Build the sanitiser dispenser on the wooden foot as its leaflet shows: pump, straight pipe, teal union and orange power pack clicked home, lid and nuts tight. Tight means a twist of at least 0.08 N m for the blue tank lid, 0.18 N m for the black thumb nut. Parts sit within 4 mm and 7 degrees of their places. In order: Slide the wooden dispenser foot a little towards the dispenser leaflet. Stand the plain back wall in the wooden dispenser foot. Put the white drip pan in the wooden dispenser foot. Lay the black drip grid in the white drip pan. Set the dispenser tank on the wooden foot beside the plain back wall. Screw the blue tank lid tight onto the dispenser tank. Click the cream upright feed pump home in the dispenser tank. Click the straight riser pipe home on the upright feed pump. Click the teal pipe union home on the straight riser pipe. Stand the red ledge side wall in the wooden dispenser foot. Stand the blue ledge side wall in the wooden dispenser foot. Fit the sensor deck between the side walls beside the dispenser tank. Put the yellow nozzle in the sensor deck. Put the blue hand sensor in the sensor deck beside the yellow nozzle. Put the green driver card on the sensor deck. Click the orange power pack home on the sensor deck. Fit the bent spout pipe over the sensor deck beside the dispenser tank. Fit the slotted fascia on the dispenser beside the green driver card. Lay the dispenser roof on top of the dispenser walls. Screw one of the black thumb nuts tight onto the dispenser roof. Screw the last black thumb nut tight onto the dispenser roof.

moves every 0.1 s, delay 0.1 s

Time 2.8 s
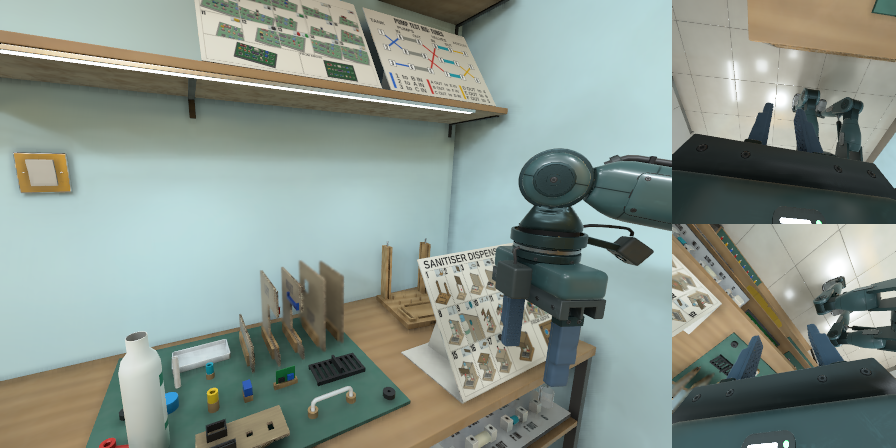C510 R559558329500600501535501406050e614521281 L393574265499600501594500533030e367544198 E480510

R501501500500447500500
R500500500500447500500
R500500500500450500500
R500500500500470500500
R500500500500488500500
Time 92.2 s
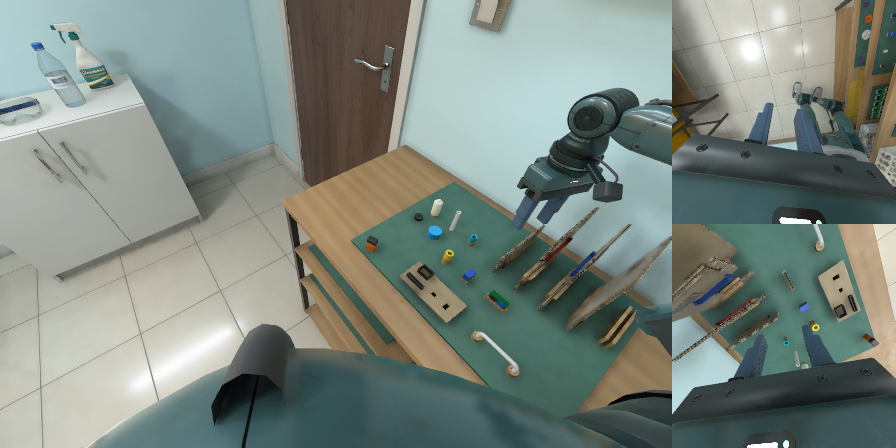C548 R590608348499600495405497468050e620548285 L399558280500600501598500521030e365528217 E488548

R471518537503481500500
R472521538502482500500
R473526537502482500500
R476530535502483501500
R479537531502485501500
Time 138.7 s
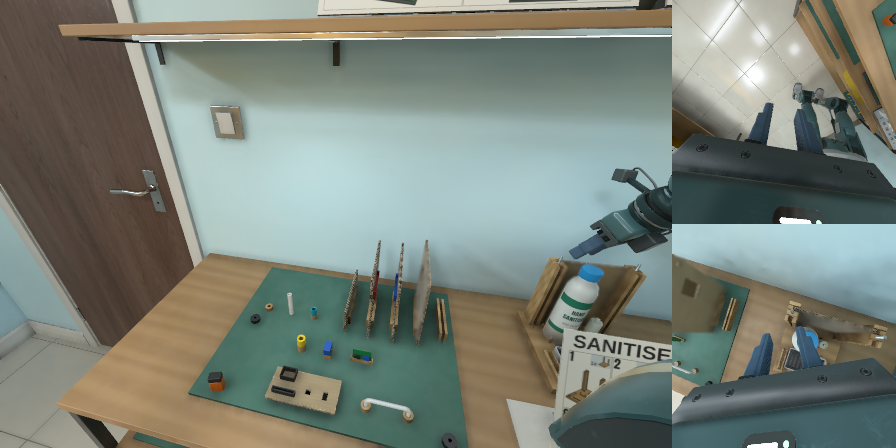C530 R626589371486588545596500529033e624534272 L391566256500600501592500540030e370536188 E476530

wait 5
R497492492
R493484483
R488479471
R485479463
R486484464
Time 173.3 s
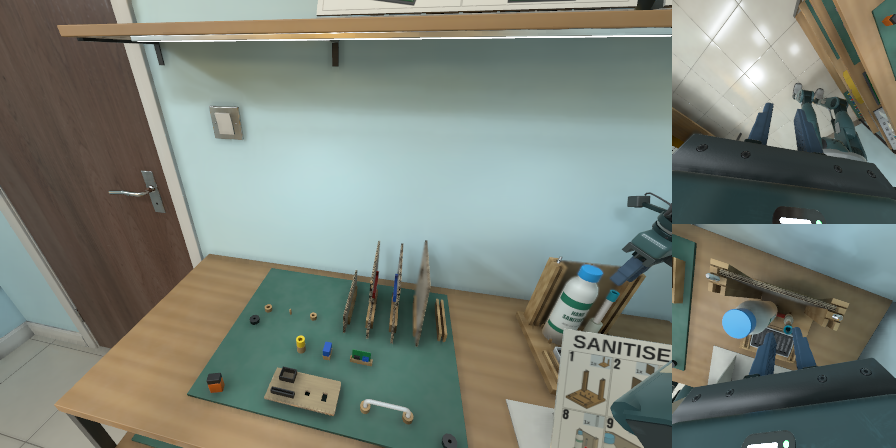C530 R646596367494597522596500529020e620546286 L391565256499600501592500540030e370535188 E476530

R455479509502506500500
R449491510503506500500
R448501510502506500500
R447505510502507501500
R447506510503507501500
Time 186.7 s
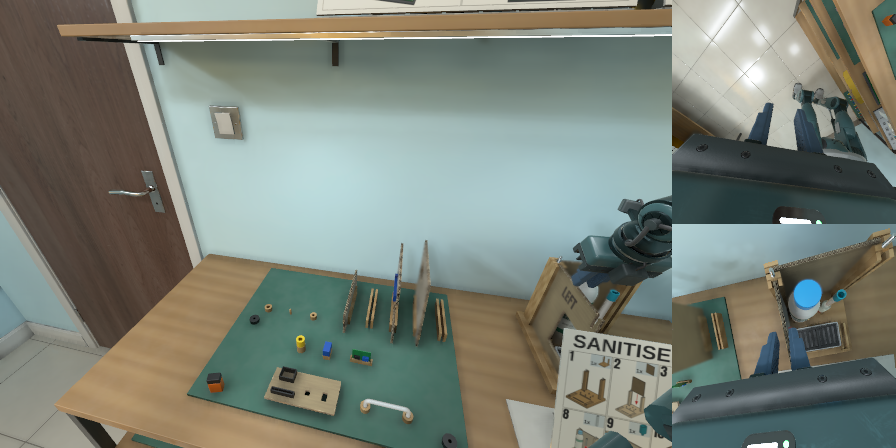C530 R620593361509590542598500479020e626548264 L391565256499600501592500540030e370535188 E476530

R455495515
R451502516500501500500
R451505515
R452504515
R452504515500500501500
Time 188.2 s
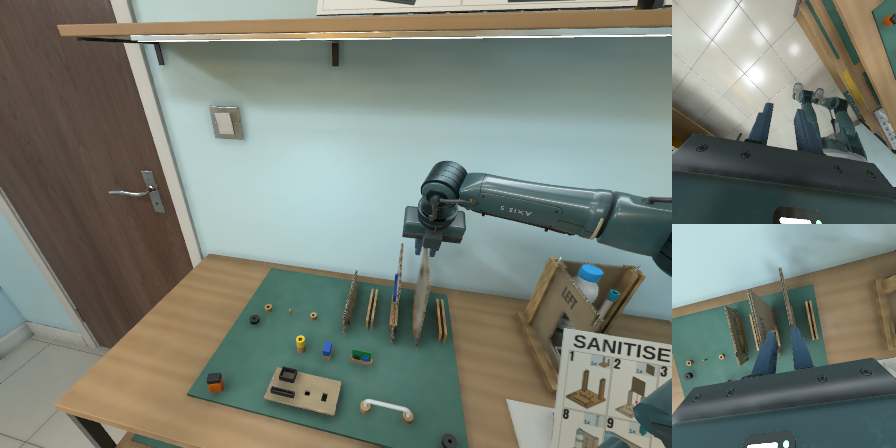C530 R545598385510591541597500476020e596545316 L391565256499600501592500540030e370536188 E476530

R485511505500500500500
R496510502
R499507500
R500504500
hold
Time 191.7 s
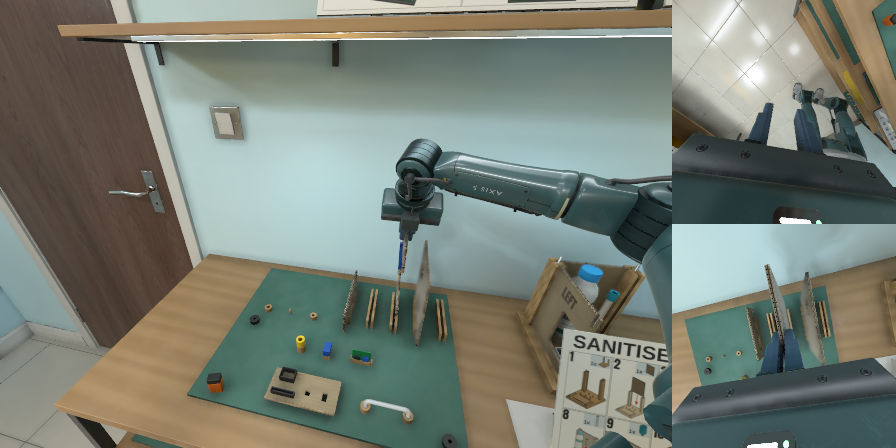C530 R540583387509591542597501476005e594540318 L391565256500600501592500540030e370536188 E476530

R509449490
R513454486
R520463479
R528473473
R537484471
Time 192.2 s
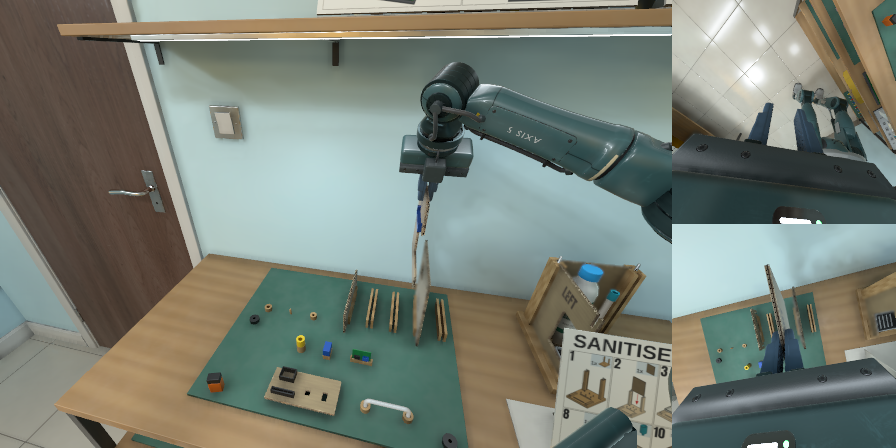C530 R547559378509590542597501476005e601534312 L391565256500600501592500540030e370535188 E476530

R542492474
R547496478499500500500
R549497483
R549497487500499500500
R550498488
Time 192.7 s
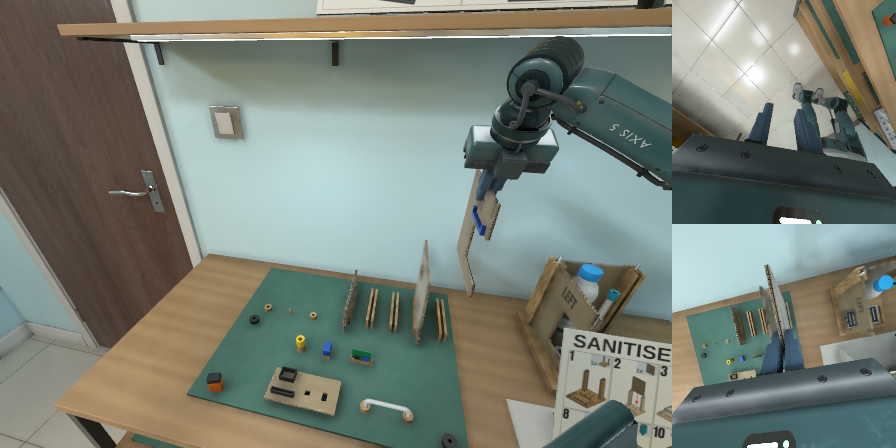C530 R571555366509591541597501477005e615541295 L391565256500600501592500540030e370536188 E476530

R551498490
R552498491
R552498493
R552498493
R552497493500499500500
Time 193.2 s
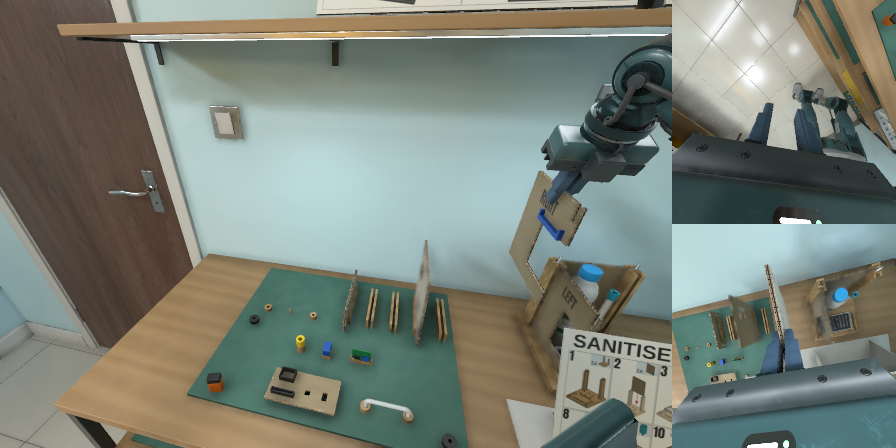C530 R599554360509591542597501477005e622547281 L391565256500600501592500540030e370536188 E476530

R552498494e504509486
R552498494e503508489
R551498494500500499500e502506492
R551498493e501504496
R551498493e501501498
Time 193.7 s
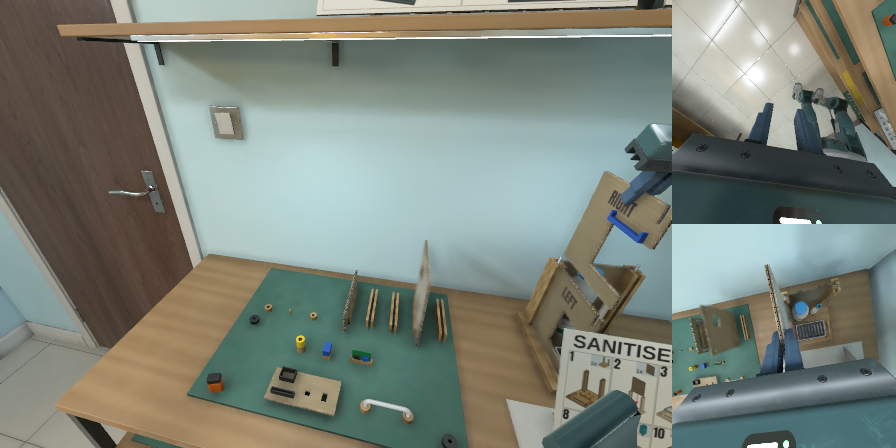C530 R627553357508591541598501479005e624551276 L391565256500600501592500540030e370536188 E476530

R552497494e500498500
R552498494e499497503
R550499494500499499500
R546501494
R531505497
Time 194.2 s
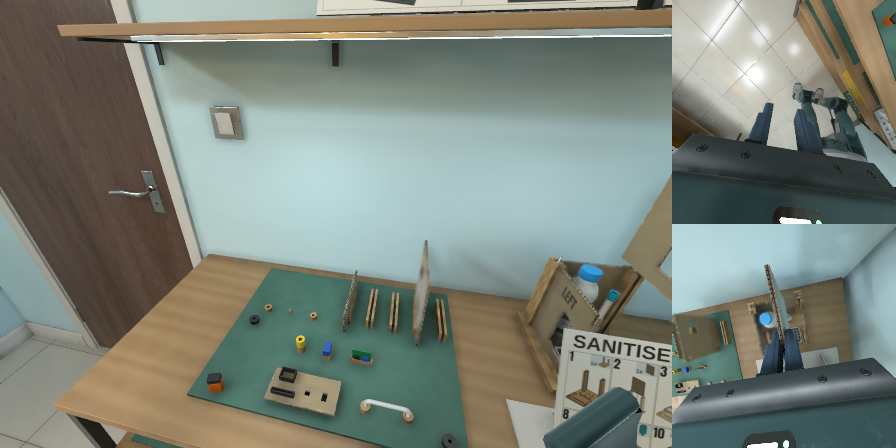C530 R655553352507591541598501480005e623548278 L391565256500600501592500540030e370536188 E476530

R515509499
R505509500
R501506500
R500503501
hold
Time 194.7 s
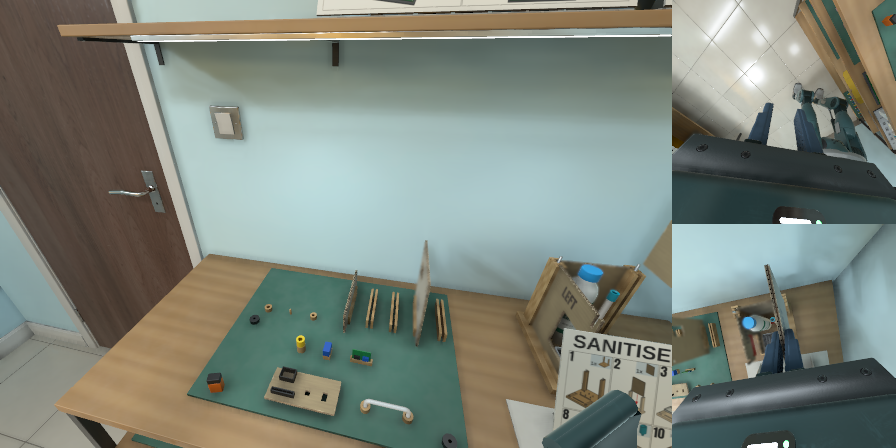C530 R661556352508591541598500479005e624549277 L391565256500600501592500540030e370536188 E476530

hold
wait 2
R499501500
R499504500
R500505499
R500505499501500500500
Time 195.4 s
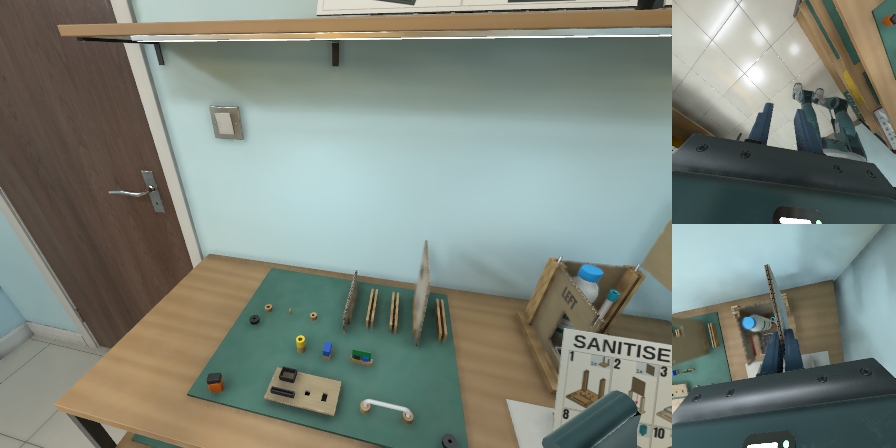C530 R661558352508591541598500479005e624549276 L391565256500600501592500540030e370536188 E476530

R500505500
R500506500
R500506500
R500505500
R500505499
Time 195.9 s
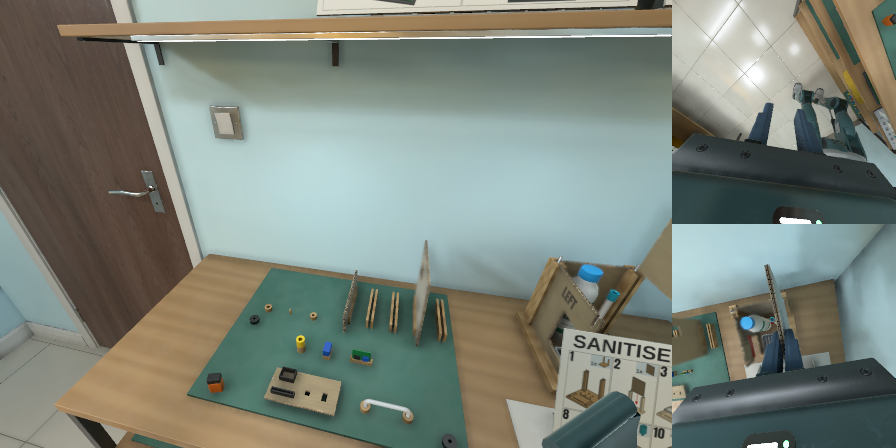C530 R661561352509590542598500479005e624551273 L391565256500600501592500540030e370536188 E476530

R500506499
R500506500
R500505500
R500505500
R500505500
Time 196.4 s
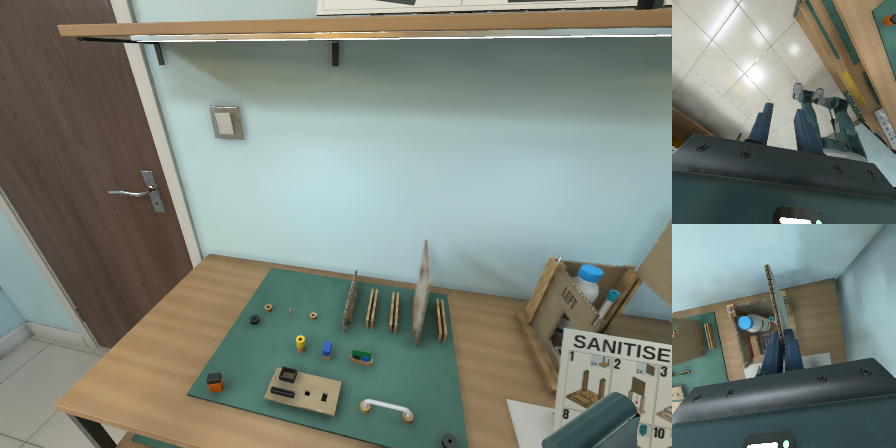C530 R661564352509590542598500479005e625552272 L391565256500600501592500540030e370536188 E476530

R500504500
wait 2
R500500500
hold
R500506500
R500516500
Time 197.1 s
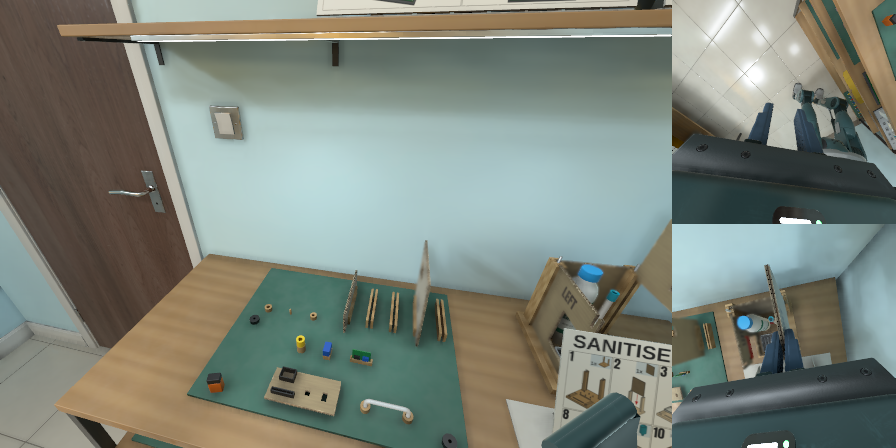C530 R661565352509590542598500479005e625552271 L391565256500600501592500540030e370536188 E476530

R500527500
R500535500
R500539500
R500541500
R500541500
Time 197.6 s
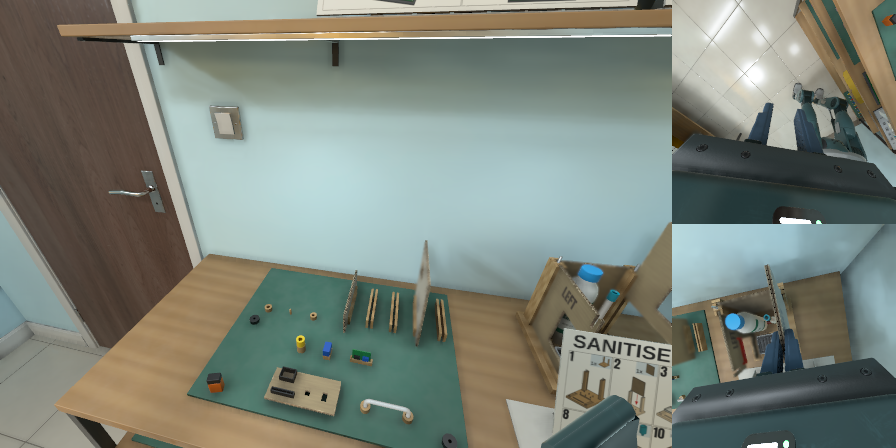C530 R661582352509590542598500479005e626556264 L391565256500600501592500540030e370536188 E476530

R500541500
R500539500
R500539500
R500532500
R500521500
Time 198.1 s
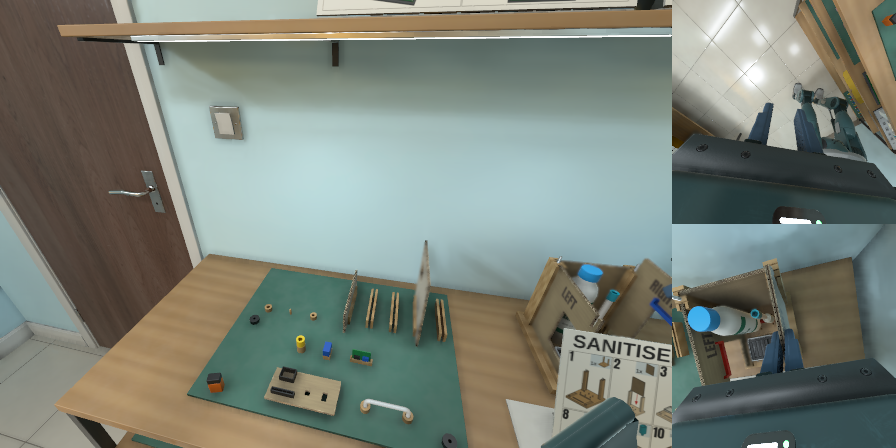C530 R661604352509590542598500479005e626558260 L391565256500600501592500540030e370536188 E476530

R500514500
R500511500
R500507500
hold
hold
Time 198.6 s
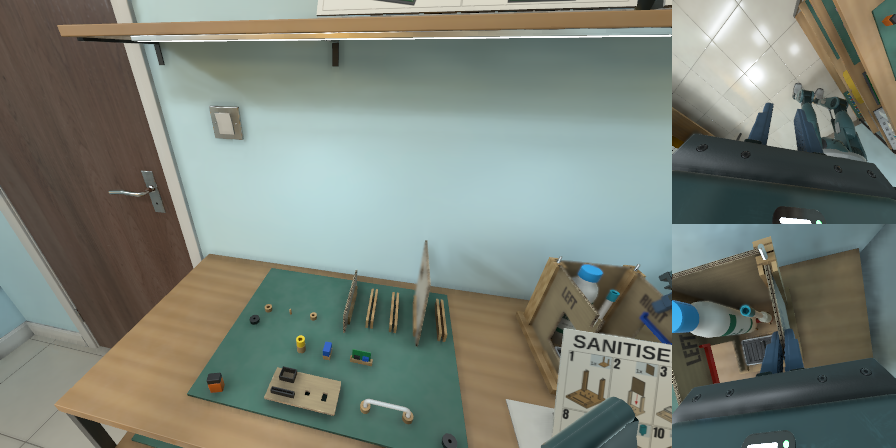C530 R661610352509590542598500479005e626558260 L391565256500600501592500540030e370536188 E476530

R500500500
hold
hold
hold
R500501500500500500510
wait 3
R500499500
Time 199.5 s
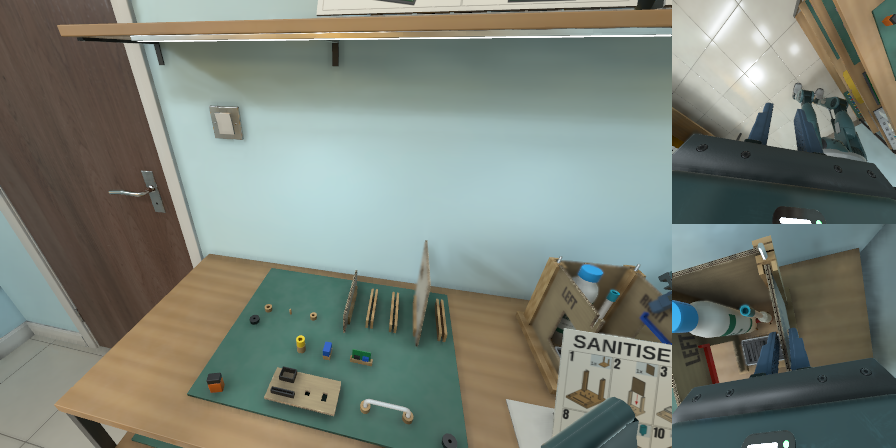C530 R661610352509590542598500479015e626558260 L391565256500600501592500540030e370536188 E476530

R500490500
R500479500
R497465499
R492456499500500500540e501495500
R477464498500499500540e501499496
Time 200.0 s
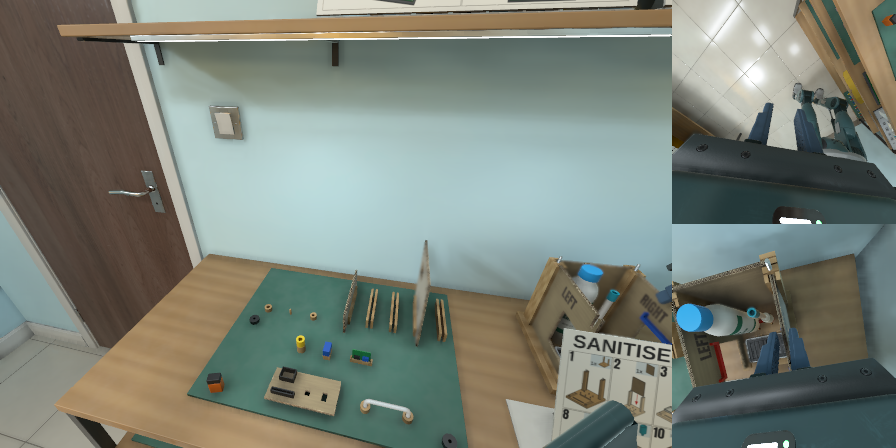C530 R660596352509590542598500479017e626556260 L391565256499600501592500540030e370536188 E476530

R461479498499498500540e500501488
R451494496499497500540e500503486
R448502496499496500540e500502487
R447507496499494500537e500502490
R447509496499493500500e500501493
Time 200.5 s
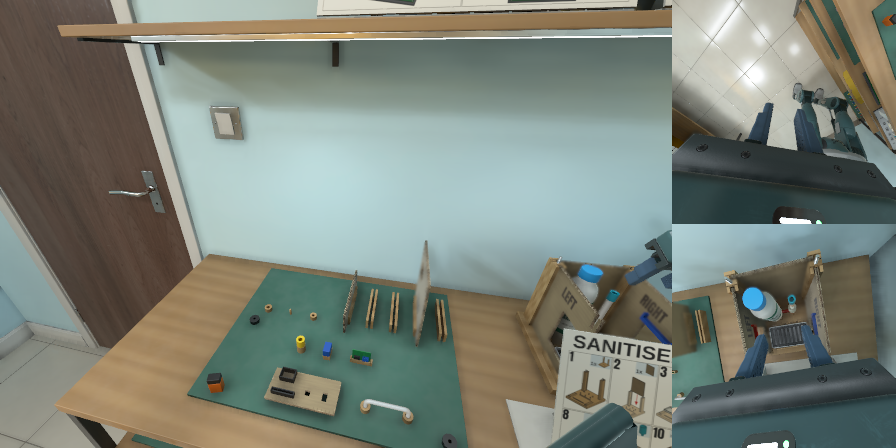C530 R638591350507591542599499484057e626557254 L391565256499600501592500540030e370536188 E476530

R446509495499492500500e500500496
R447510495498491500500e500499501
R448511495498490500500e500499504
R448511496498489499500e500498509
R448512496498488499500e500496513
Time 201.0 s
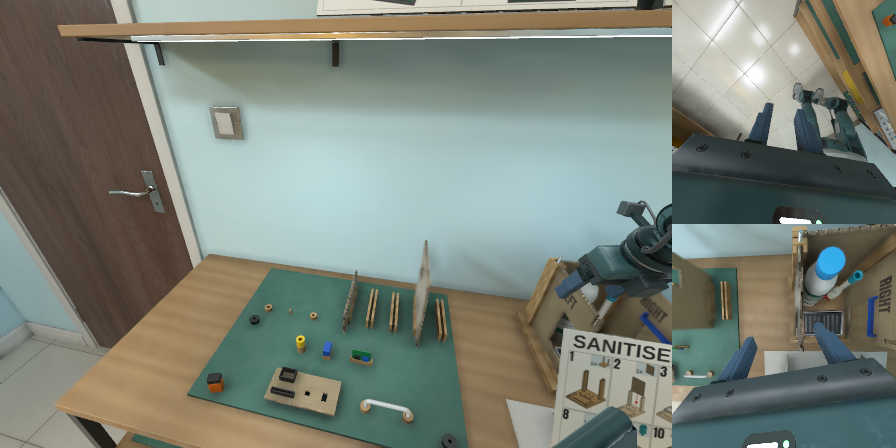C530 R609597348502592540600498501081e626557255 L391565256499600501592500540030e370536188 E476530

R447513496498487499500e500495516
R448514495497486499500e500494519
R448515495497485499500e499494523
R448515495497485499500
R449515495497485499500
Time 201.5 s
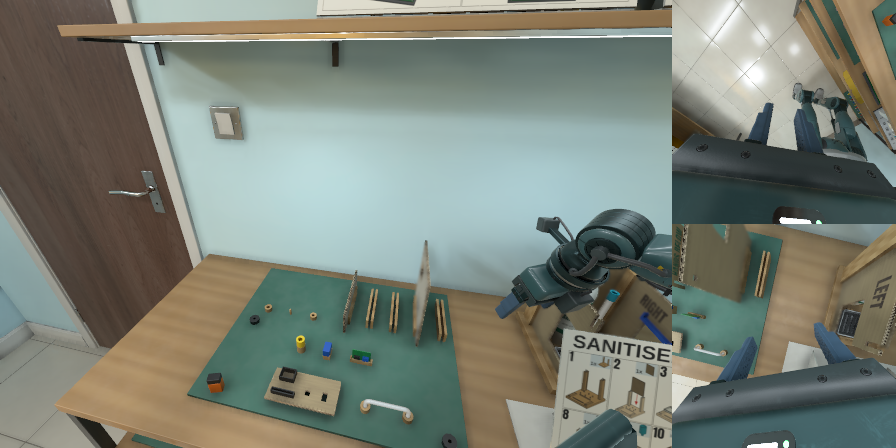C530 R578605346494593535596495529081e626553267 L391565256499600501592500540030e370536188 E476530

R449515495497484499500
R449515495498483499500
R449515494498484499500
R450515494497484499500
R449515495497484498500
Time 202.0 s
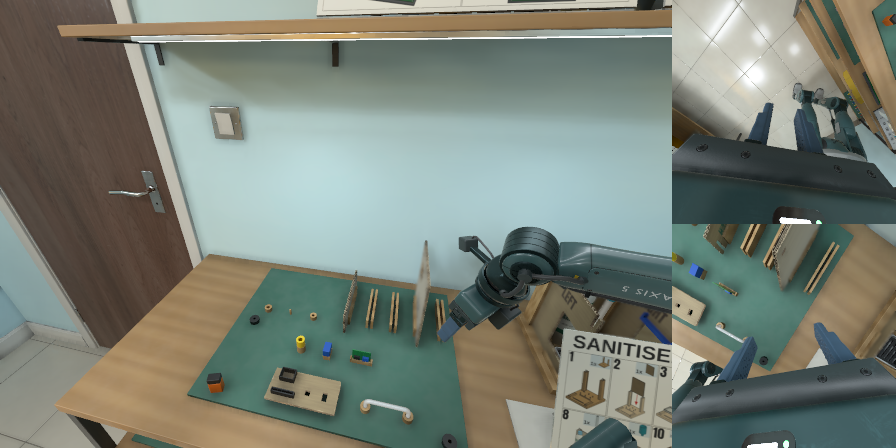C530 R553612343488595529584495554081e619547289 L391565256499600501592500540030e370536188 E476530

R449515495497484498500
R449515495497484499500e466493545
R449515495498484499500e462493543
R450515495498484499500e459496540
R450515495497484499500e454499537
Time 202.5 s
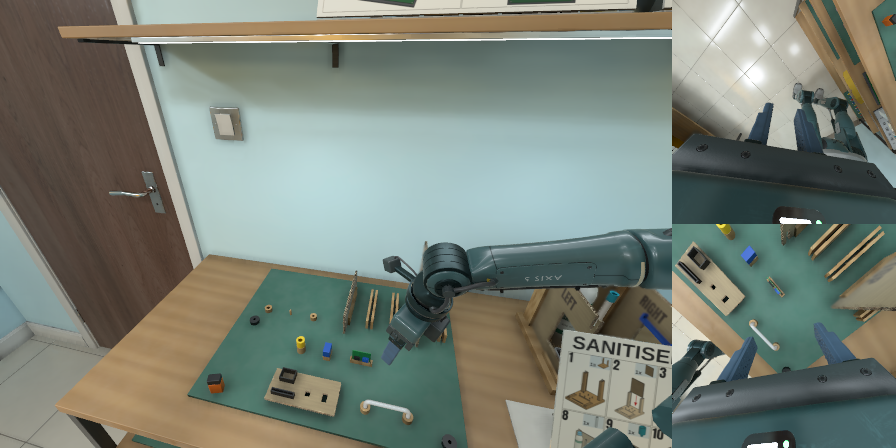C530 R525621341484597519564495577081e600544314 L391565256499600501592500540030e370536188 E476530

R450515495497484499500
R450515495498484499500
R450515494498484499500
R451516495498485499500
R455523496498486499500e450511515
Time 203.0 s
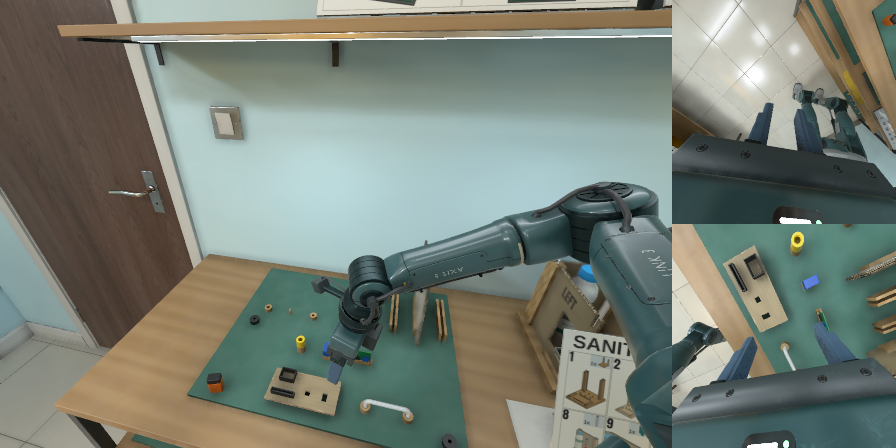C530 R497629338483598509538498592081e573547328 L391565256499600501592500540030e370536188 E476530

R463530497498488499500
R478528497499493499500
R492520499
R499512500500499501500
R500507500
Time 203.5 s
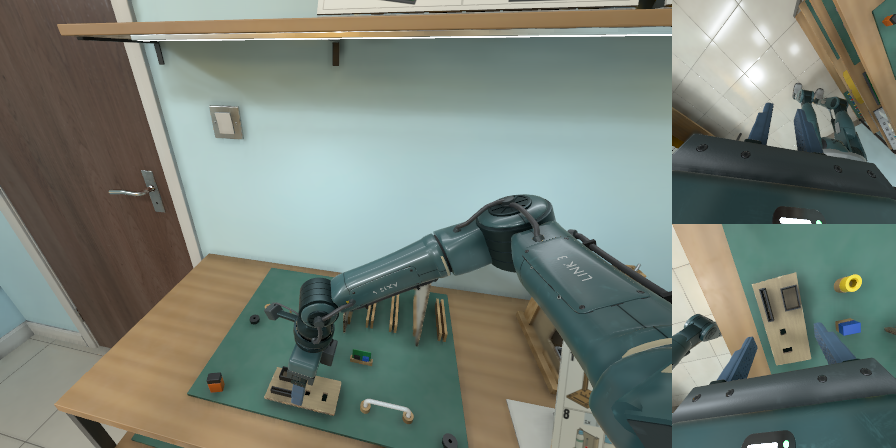C530 R484642337483598504524500597081e559554331 L391565256499600501592500540030e370536188 E476530

R500503500500500500500
hold
R501501500
hold
hold
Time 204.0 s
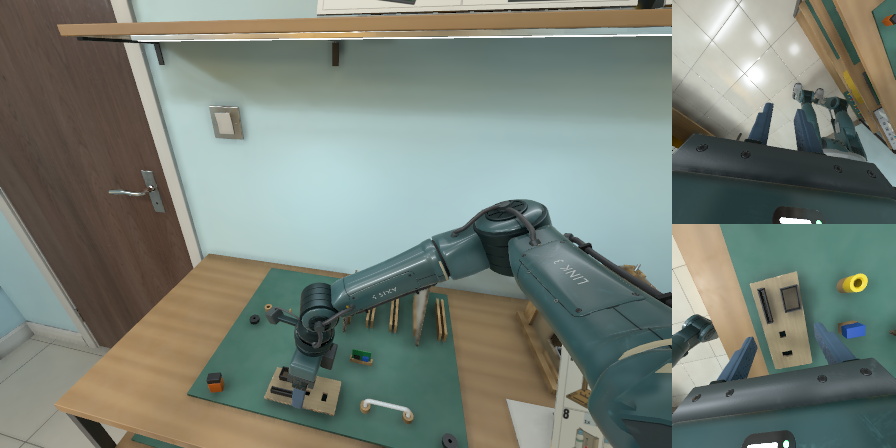C530 R484643337483598504524500597081e559554331 L391565256500600501592500540030e370536188 E476530

hold
R500509500500500500496
R500518501501500500500
R500522501
R500519500
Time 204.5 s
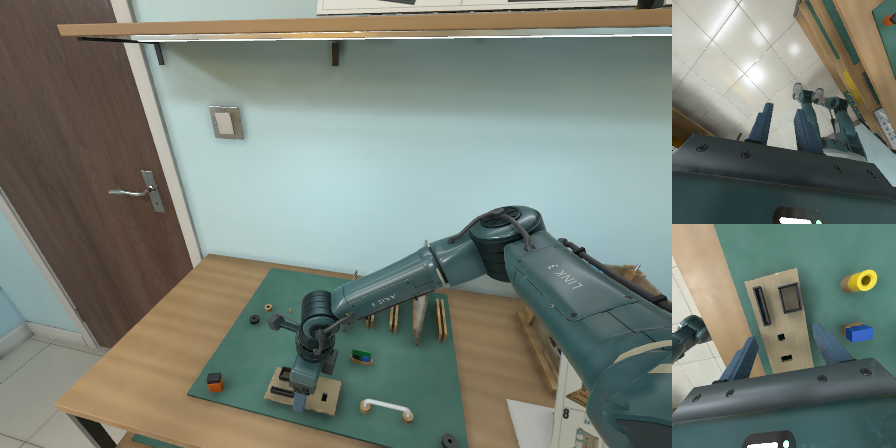C530 R484649337483598505524499597077e558558331 L391565256500600501592500540030e370536188 E476530

R500512500
hold
hold
R500500500500500500485
hold
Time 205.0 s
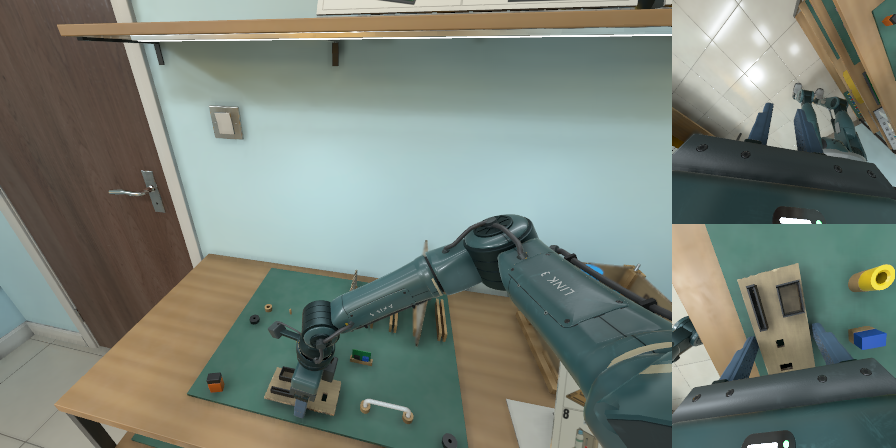C530 R484652337483598505524499597070e557560331 L391565256500600501592500540030e370536188 E476530

hold
hold
hold
hold
R500487500
R501473500
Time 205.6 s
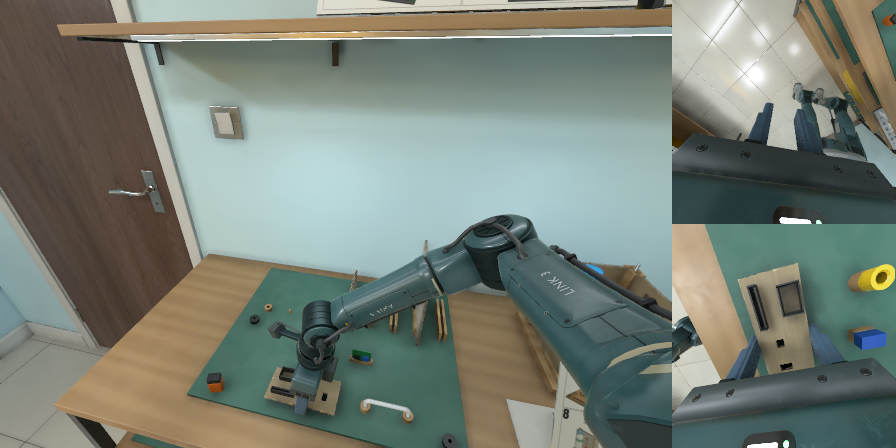C530 R484649337483598505524499597065e558559331 L391565256500600501592500540030e370536188 E476530

R504460500e514476501
R507453500e518472500
R511450501500500501500e523471498
R517452501e528474495 Le500502501
R523453502500500501500e532477491
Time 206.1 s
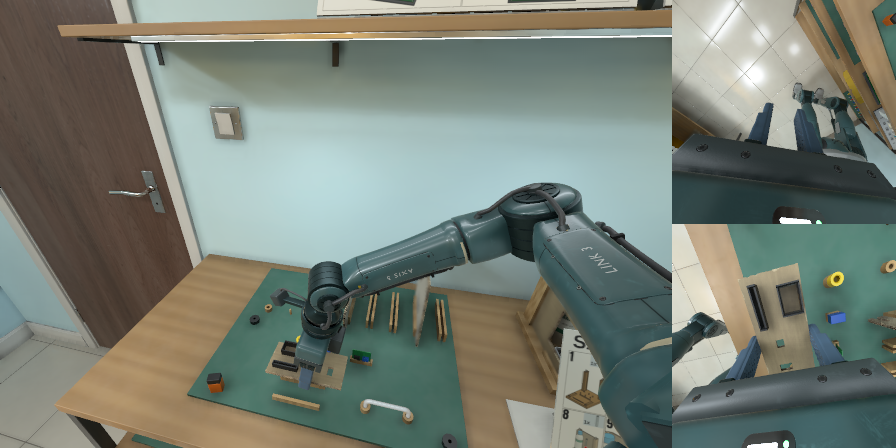C530 R489626338482598506524499597065e569545330 L391565256500600501592500540030e370536188 E476530

R529457503500500501500e538481487
R535462503500500502500e543484482
R540467503500500502500e548490477
R545475503500499502500e549498472
R548480504500499502500e547502468
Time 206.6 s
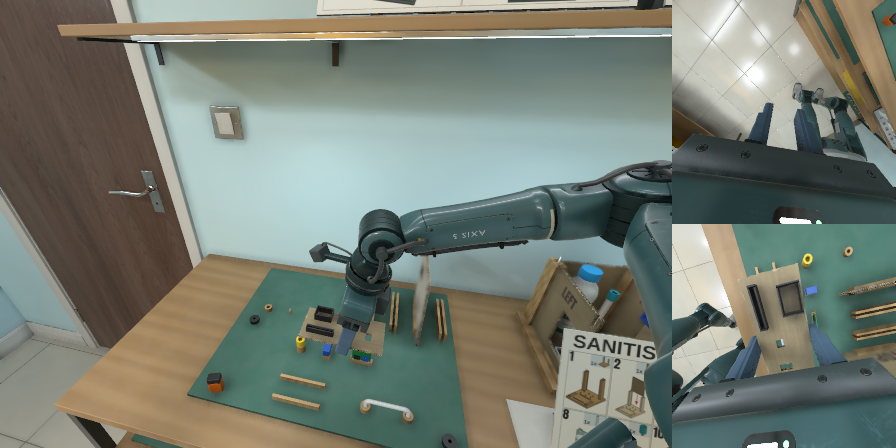C530 R512605339477597506524499597065e593538318 L391565256500600501592500540030e370536188 E476530

R549486505500500502500
R551490505500500502500
R552493504500500502500
R551495505500499502500
R551496505501499503500
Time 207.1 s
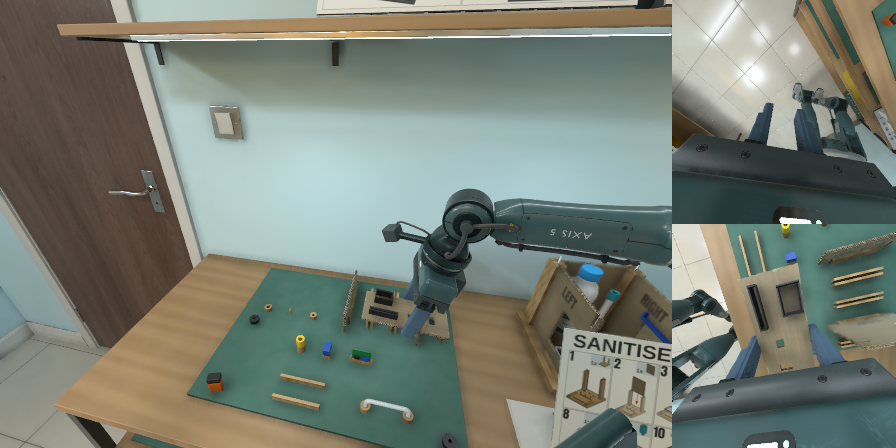C530 R539601341473596507523500597065e614544297 L391565256500600501592500540030e370536188 E476530

R552496505501500503500
R552496504500500502500
R552497504500500502500
R551496505501499502500
R551496505501499502500e507513473
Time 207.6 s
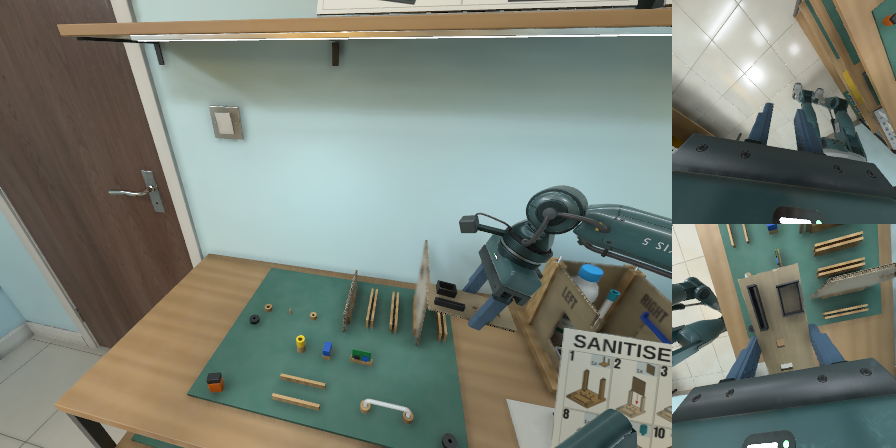C530 R565599343468594508523499597065e624550276 L391565256500600501592500540030e370536188 E476530

R551496505500500502500
R552496505500500503500
R553496505501500502500
R552496505501499502500
R551496505501499502500e500505497
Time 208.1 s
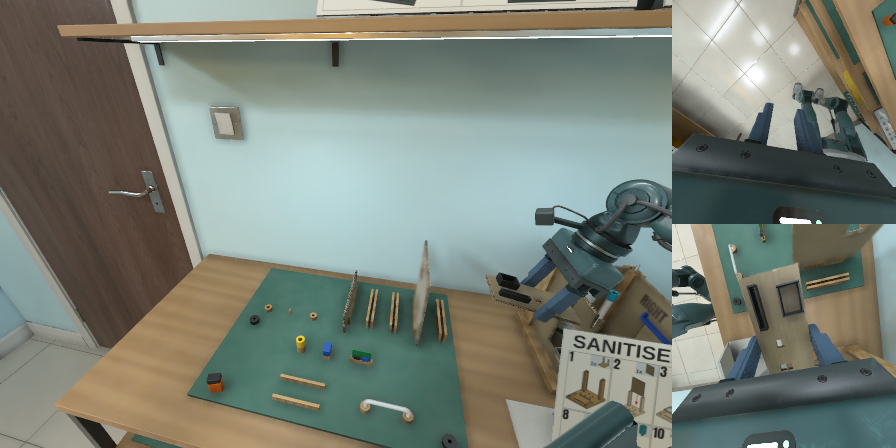C530 R594597345463593509522500598065e625554267 L391565256500600501592500540030e370536188 E476530

R551496505501500502500
R552496505501500502500
R552496504500500502500
R551496505500500502500
R551496506501499502500
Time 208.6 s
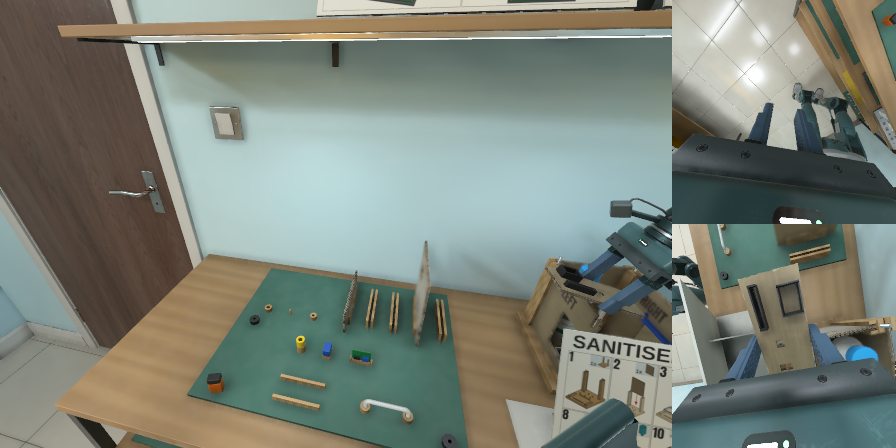C530 R625594347458590509521500598065e625553270 L391565256500600501592500540030e370536188 E476530

R549497505501499502500
R545499505
R532504504500500500500
R517510503500500500500
R506510501
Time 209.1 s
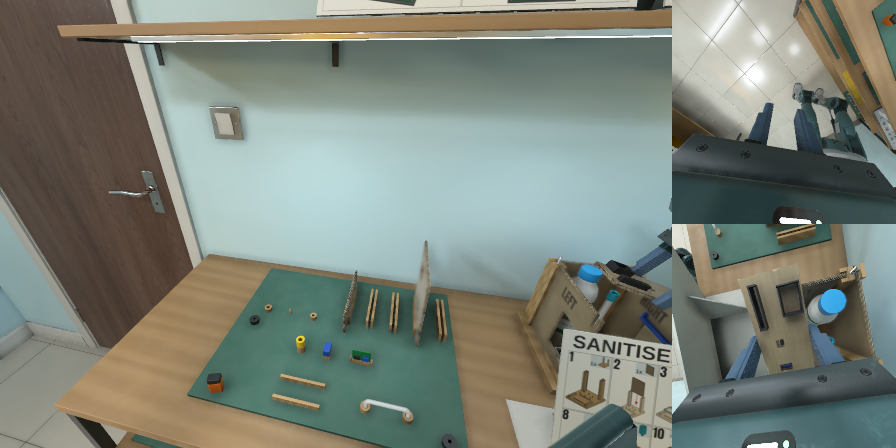C530 R641596349455589510521499598065e622548283 L391565256500600501592500540030e370536188 E476530

R502507500
R500504501
hold
hold
R500500500
